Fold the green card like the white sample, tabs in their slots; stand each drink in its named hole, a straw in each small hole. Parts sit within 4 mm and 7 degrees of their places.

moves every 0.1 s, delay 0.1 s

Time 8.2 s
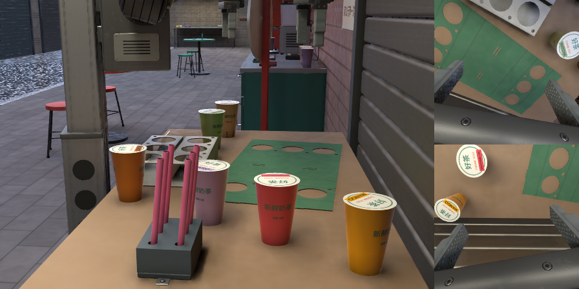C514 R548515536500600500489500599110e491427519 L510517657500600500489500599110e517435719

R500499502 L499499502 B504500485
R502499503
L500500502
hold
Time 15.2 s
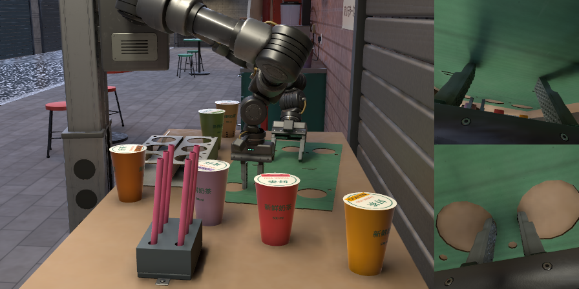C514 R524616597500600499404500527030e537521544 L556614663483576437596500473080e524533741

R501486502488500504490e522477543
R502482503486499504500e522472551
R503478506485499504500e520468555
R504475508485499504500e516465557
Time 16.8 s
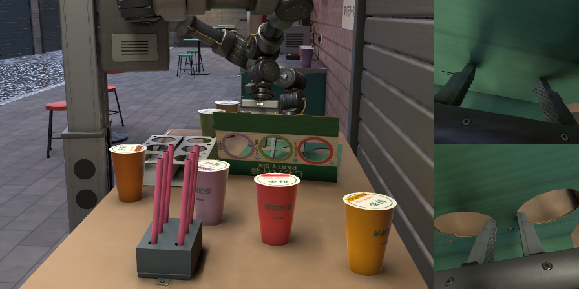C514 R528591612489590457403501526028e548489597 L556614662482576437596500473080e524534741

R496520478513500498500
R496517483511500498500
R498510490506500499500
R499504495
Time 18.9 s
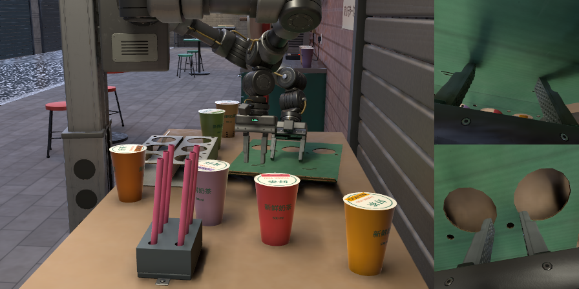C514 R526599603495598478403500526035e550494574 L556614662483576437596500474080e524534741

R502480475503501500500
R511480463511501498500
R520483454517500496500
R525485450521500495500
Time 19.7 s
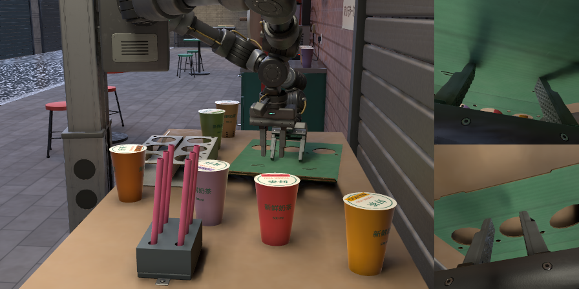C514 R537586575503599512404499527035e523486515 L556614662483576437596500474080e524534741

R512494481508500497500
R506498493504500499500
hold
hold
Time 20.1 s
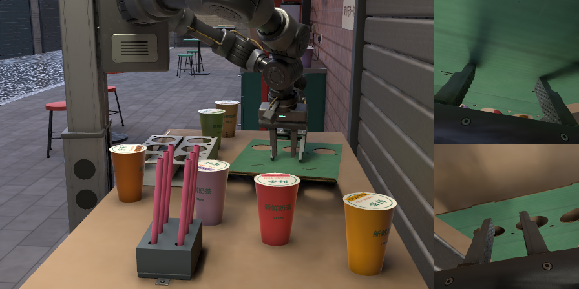C514 R541584565507596526404500527035e508488502 L556614662483576438596500474080e524534741

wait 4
R501501501
hold
hold
hold
R500511495501500500500
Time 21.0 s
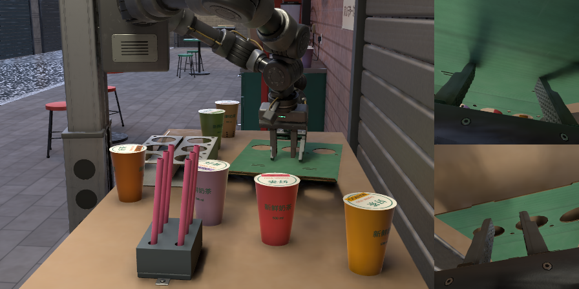C514 R541584566507596526404500527035e508488502 L556614662483576437596500474080e524534741

R499523490503500499500
R497535486504500499500
R498538488505500498500
R501533500506500498500
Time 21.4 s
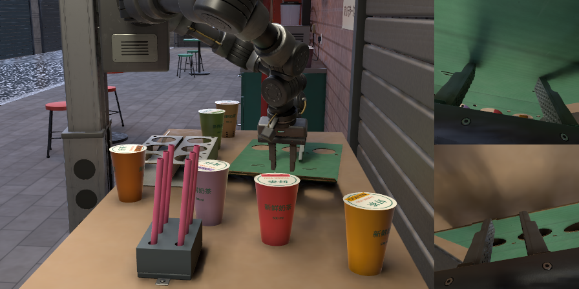C514 R540596561508595530404500526035e504495499 L556614662483576438596500474080e524534741

R505520513507500498500e499518501
R508497523510500497500
R508476528512500497500
R509461534516499495500
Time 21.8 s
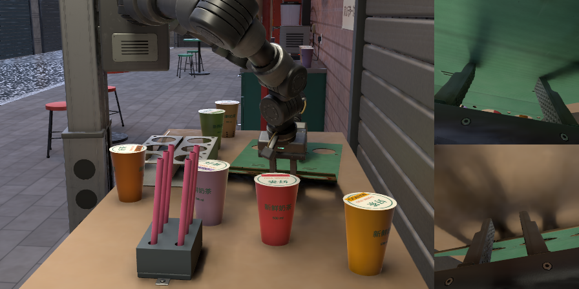C514 R542596568512590542404500527035e502499498 L556614662483576438596500474080e524534741

R509456537517496493500
R507458539515488487500
R504463541512480482500
R501472540508476478500
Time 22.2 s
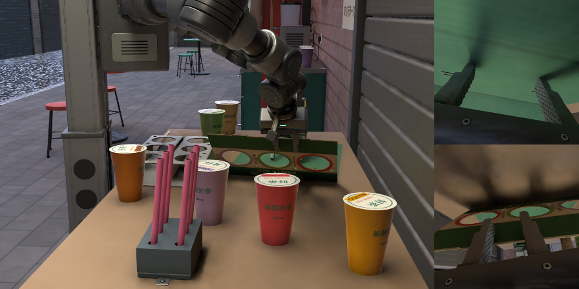C514 R545581581517579559402509517035e498497496 L556614662483576438596500474080e524534741

R499480538504475476500e509501505
R499488536502475474500e513501507
R501492534501475473500e514504508
R502496533501476473500
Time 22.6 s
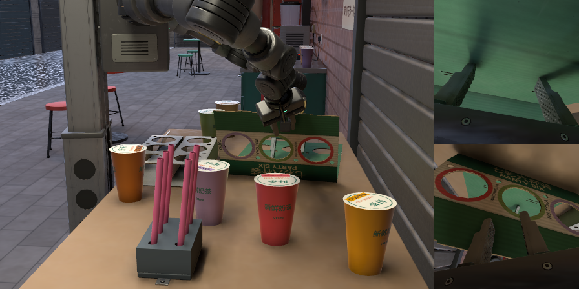C514 R545574595520569570410541485035e501497498 L556614662483576438596500473080e524534741

R502497534501477472500
R502499536502478471500
R502500538502479471500
R503501541503480470500
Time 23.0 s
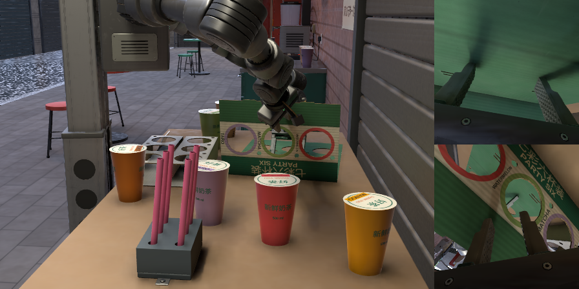C514 R545572609522559577441571462035e507502502 L556614662483576438596500473080e524533741

R504503544504482470500e522523522
R507507551509486473500
R510511556514490478500
R512514554517495485500
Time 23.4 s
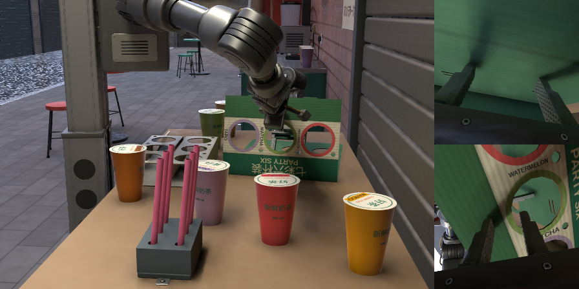C514 R548575631524540589486592463035e518517515 L556614662483576438596500473080e524534741

R512515548518499491500
R512514540518500495500
R510512532516500496500e502539533
R508510526513501497500e500531529
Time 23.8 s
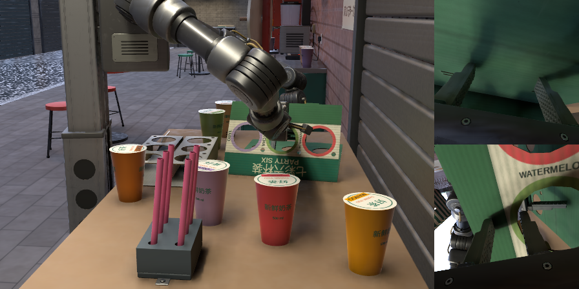C514 R552579646525518595495598483035e520532526 L556614662483576438596500473080e524534741

R506509522511501497500
R504506514
hold
hold
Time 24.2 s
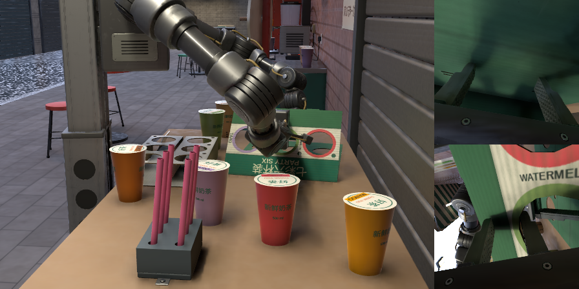C514 R553582653527505596499600495035e520543536 L556614662483576438596500473080e524533741

hold
R502501500500500501490
R502501500500500501490
R502501500500500500490
R502500501500500500490
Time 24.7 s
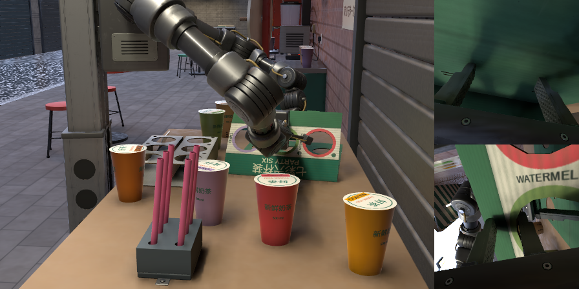C514 R553582653526505596499600496028e520543536 L556614662483576438596500473080e524533741

R502499501500500500490
R502499501500500500490
R502499501500500500490
R502500500499500501490
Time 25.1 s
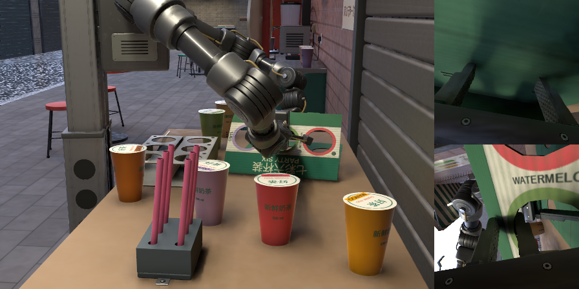C514 R553582653526503596500600497020e520543536 L556614662483576438596500473080e524533741

R502502501498500501490
R502504501
R502506502498500501500
R502508501497501502500
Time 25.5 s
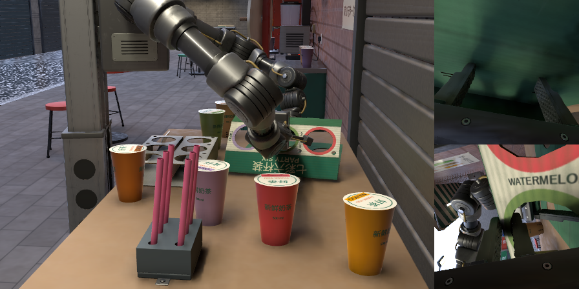C514 R553583653526504596499600496015e520544537 L556614662483576438596500473080e524533741

R502507500493501503494
R502505498488500504500
R501503496482500506500
R500503493477500507500
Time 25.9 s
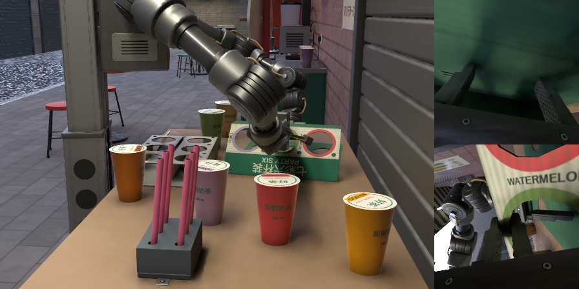C514 R553585653526517595495598483014e523539535 L556614662483576438596500473080e524533741

R498501488474501507500
R496499480472500508500e523449492
R495500476472500508500e524447498
R495504476472500508500
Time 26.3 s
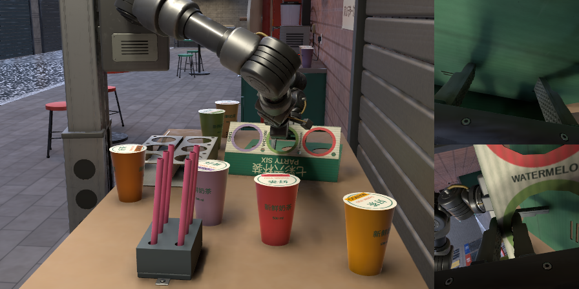C514 R552584648524547585487588455015e528527533 L556614662483576437596500473080e524534741

R496511480472500508500
R497517486472499509500
R499519493472500509500
R501519499472500508500
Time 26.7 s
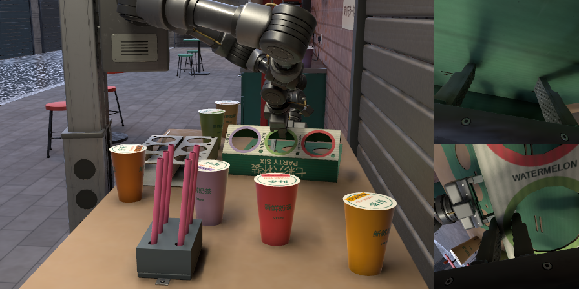C514 R550589642516579559478562424015e541507544 L556614662483576438596500473080e524534741

R502519502472500508500e526471571
R502519503472500508500e520476578
R503519504473500507500e513482576
R503519505475500506500
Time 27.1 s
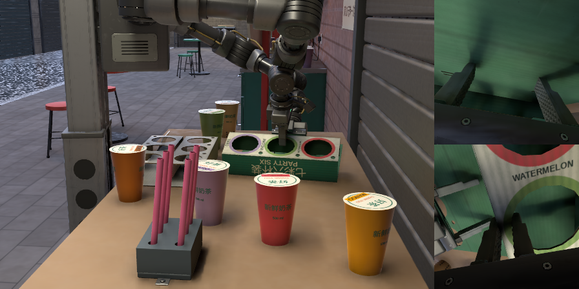C514 R551596644507596528474529408015e549498571 L556614662483576438596500473080e524534741

R503517506479500505500
R503514505483500504500
R503510503489500502500
R502506501
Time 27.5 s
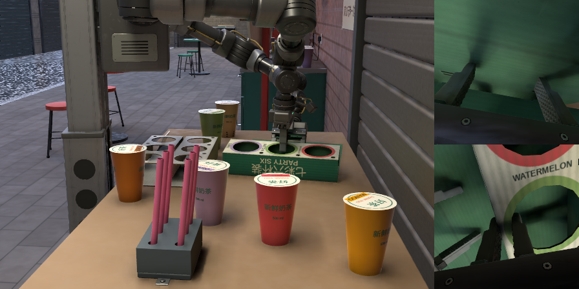C514 R551602646501600506473506404015e549498589 L556614662483576437596500473080e524534741

hold
hold
R501504498
R501507498500500499500
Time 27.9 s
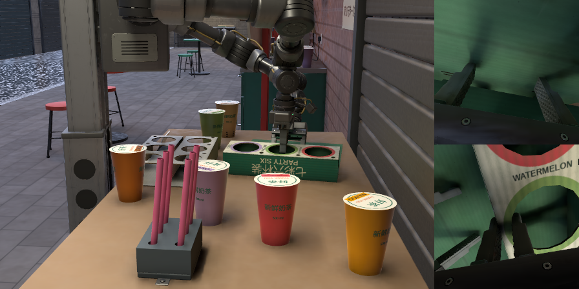C514 R552602646501600504473504404015e549498593 L556614662483576438596500473080e524534741

R501507498
R501505499
R501505499
R501506499
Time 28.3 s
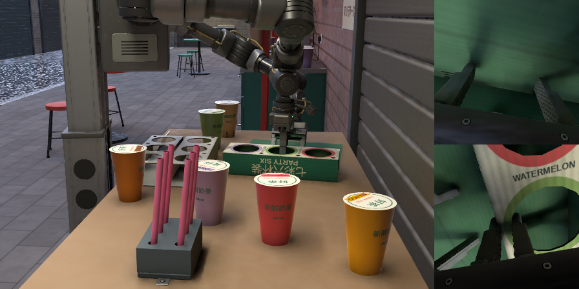C514 R552604646501600504473504404015e549500593 L556614662483576438596500473080e524534741

R501506499
R501505499
R501504499
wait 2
R501501500500500500500
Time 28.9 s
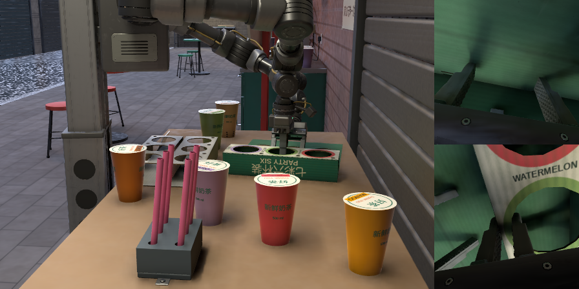C514 R552605646501600504473504404015e549500593 L556614662483576438596500473080e524534741

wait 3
R501501500500500500540
R501501500500500500540
R501501500500500500540
R501500500500500500540
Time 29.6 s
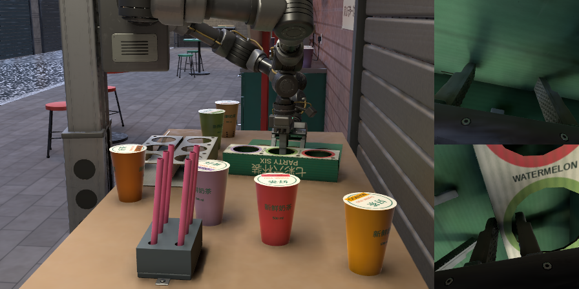C514 R552605646501600504473504404039e549500593 L556614662483576438596500473080e524534741

R501500500500500500540
R501500500500500500538
R501501500
hold
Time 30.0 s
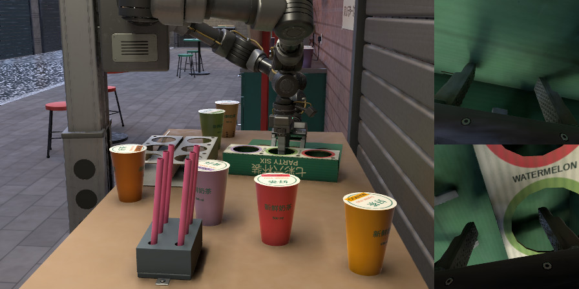C514 R552605646501600504473504404089e549500593 L556614662483576438596500473080e524534741

hold
hold
R501496500 L498503500
R501485500 L499489501
R501471499501501500500 L499475506503500499500
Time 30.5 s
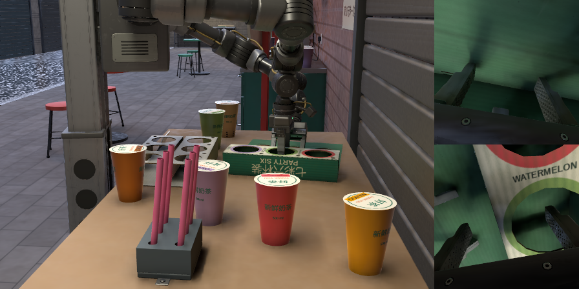C514 R552605646501600504473504404098e549500593 L556614662483576438596500473080e524534741

R499458499502503501500 L500464516507500498500
R497457496504509503500 L498470530513500496500
R496470493509519506500 L497485544519500495500
R495486490514527509500e501503448 L498498554523500494500
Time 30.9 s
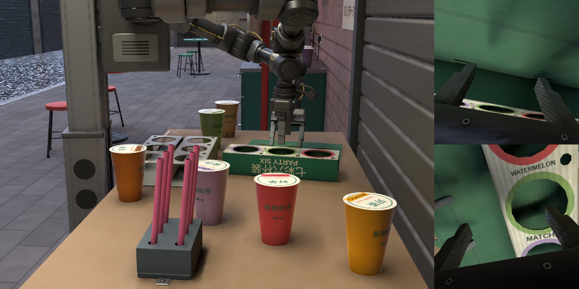C514 R552590645500600506468506405098e550491588 L556603669485582445596500474080e525526748

R495495489516531511500e497515440 L499503558525500494500
R496496489516532511500e493520440 L499503558525500493500
R496497489516532510500e489523441 L498502557525500494500
R496496489516532510500e485522442 L498500552522500494500e503481504
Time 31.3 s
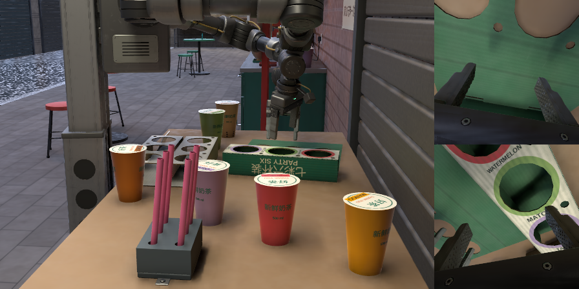C514 R550586641494595530428517433098e547497560 L555603694495598478597499474080e525515756

R495498489516532510500e481525445 L498501540518500496500e505483501
R498497490517532510500e478525448 L499500527512500497500e505484499
R499500492516531510500 L500501513506500499500e503491499
R501502496516531511500
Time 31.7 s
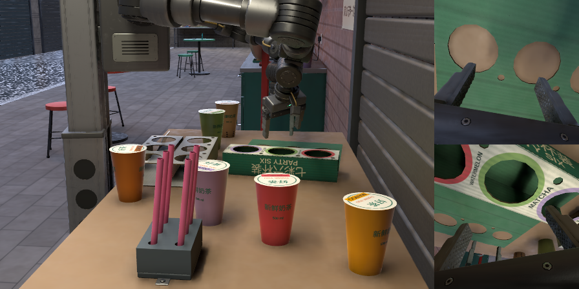C514 R548585636501585552405516475098e539506540 L554603708501600500597499474080e526510756

R501504500516531510500
R502505502515528509500
R502504501511522507500
R502503501508515505500
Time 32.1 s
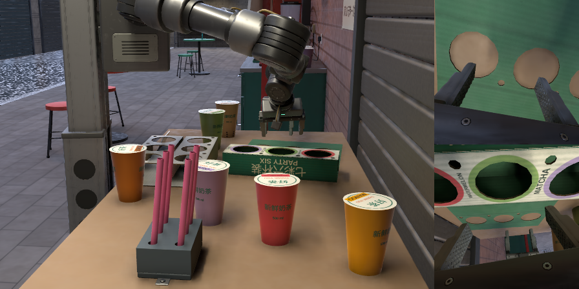C514 R549586636513575565401506513098e532516531 L555603709500600501597500474080e526510756

hold
hold
hold
hold
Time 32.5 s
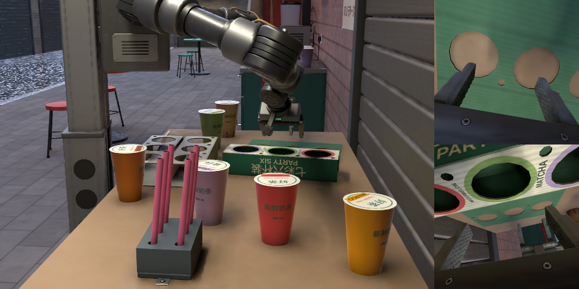C514 R550587636518571568404500526098e529520529 L555603709500600501597500474080e526510756

hold
hold
R499500500
hold
R499499500
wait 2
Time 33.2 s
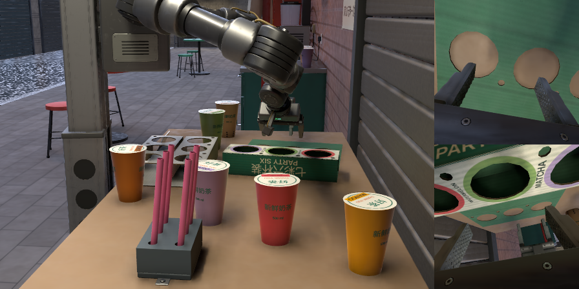C514 R549587636518571568403500526098e529520529 L555603709500600501597500474080e526510756

hold
R499510500500501500500 L500507500500500500466
R499520500 L499515500
R499527500 L499523499
R500525500 L500524499
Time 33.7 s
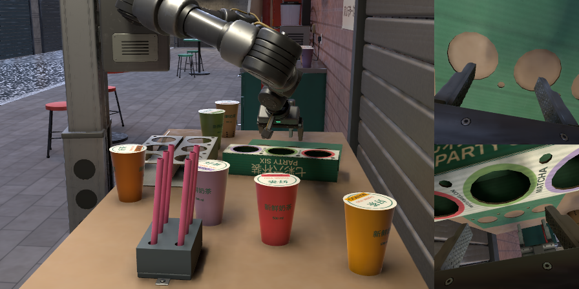C514 R549591636519571568404500527098e527524529 L554607709500600501597500474066e526513755

R499519500 L500521499
R499513500e498506502 L500515500
R500508500e500502501 L499511500
R500509500 L500508501
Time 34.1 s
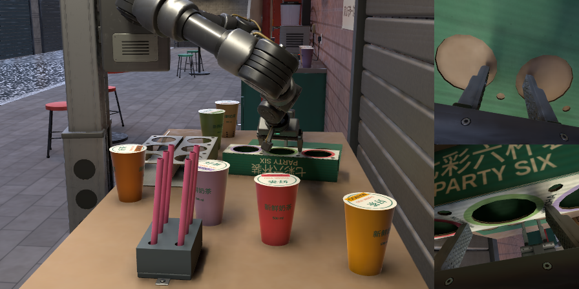C514 R549597636519571568404500527098e526527530 L554614708500600501597500474046e526517753

R500509500499500500500 L501505500
hold
hold
hold
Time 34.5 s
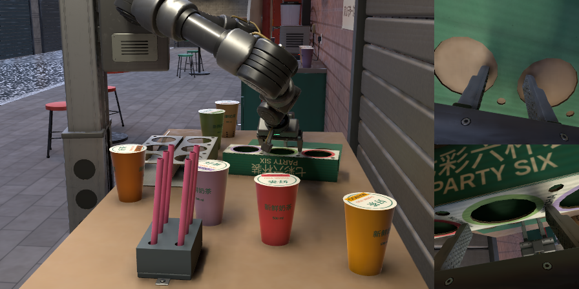C514 R549597637519569569404500527098e526527530 L554616709500600501597500474046e525518753

L501501500499500500476
hold
hold
hold
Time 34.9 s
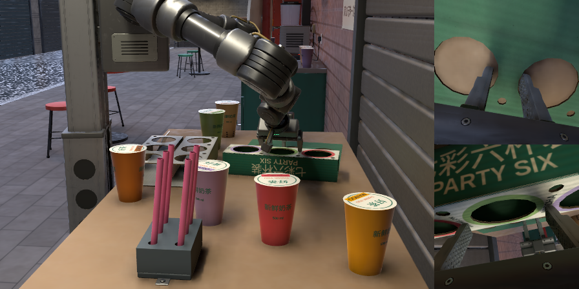C514 R549597637519569569404500527098e526527530 L554616708500600500597500474030e525518753

hold
L501501500
L501498500503500500500
L500494500506501499490
L500489499510501498500e513488482
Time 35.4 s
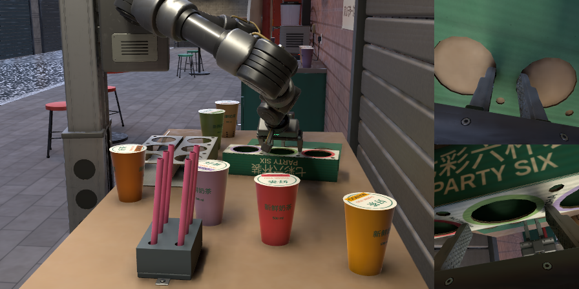C514 R549597637519569569404500527098e526527530 L554615708501600503597500474030e526518752

L500485497513501497500e518481474
L500480495515501497500e521477466
L499476492515501497500e521474461
R499509497 L498473489514501497500e520470457
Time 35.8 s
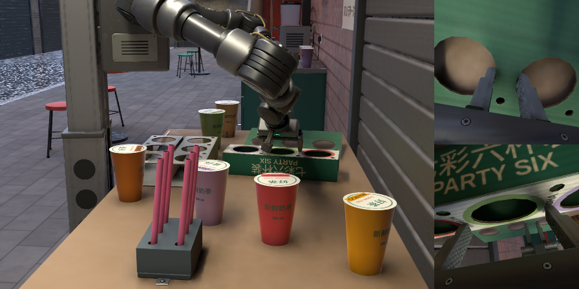C514 R549597637519569569404500527098e526527530 L554610708506598521597500474030e532512743

L498471485511501497500e517468457
L496472481509501498500e514465456
L495472478507501499500e511464454
L495475476507500499500e508466451
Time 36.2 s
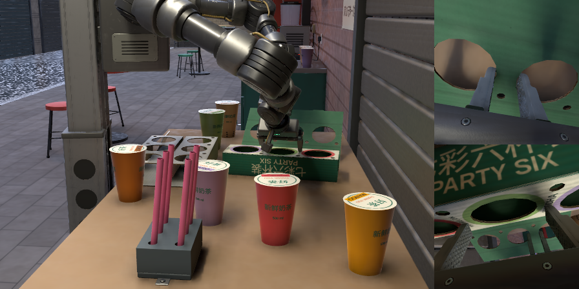C514 R549597637519569569404500527098e526527530 L552598702511592538596500473029e539496721

L495478474506500499500e504468451
L495482474505500499500e500473451
L495486476504500499500e498480460
L498494488500500500500e499488484
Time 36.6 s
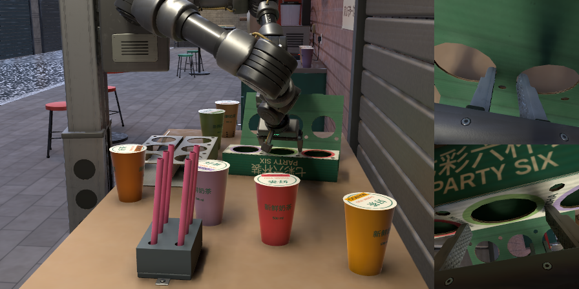C514 R549597637519569570404500527098e526527530 L550591694512588545596500474029e540488707

L502504504495500501500e501495516
L506514518490500503500
L507520524487500504500e499512555
L507520523486500504500e496514560
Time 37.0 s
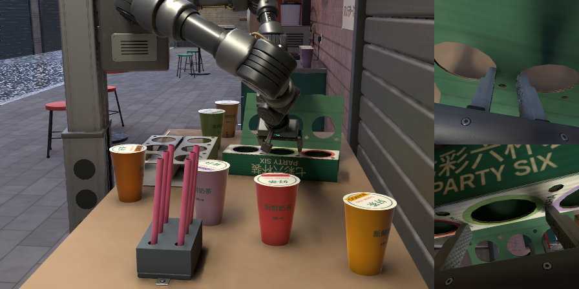C514 R549597637519569569404500527098e526528530 L551594698510593535596500473028e540487715

Re501502504 L506519519488500503500e493519556
L505513513491500502500e492517542
L503506508
hold
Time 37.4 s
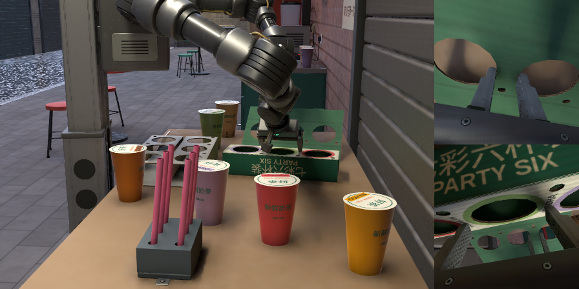C514 R549597637519569569404500527098e526527530 L553599703506597522596500473028e538493733

L501500502
hold
L501501500500500500500
hold
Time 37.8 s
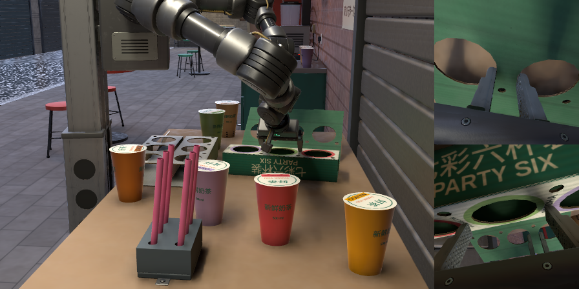C514 R549597637519569569404500527098e526527530 L553600703507597522596500473028e537493733

hold
hold
L501500500500500500510
L501500500500500500507
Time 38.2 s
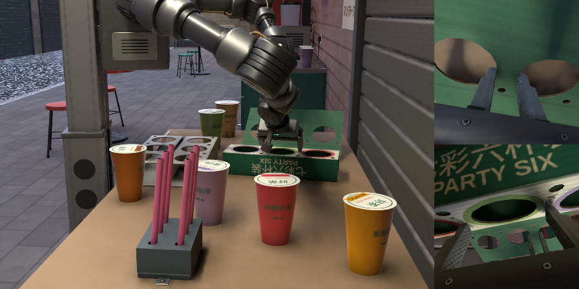C514 R549597637519569569404500527098e526527530 L553600703506597521596500473028e537493733

hold
hold
L501500500
L502493505502499500500
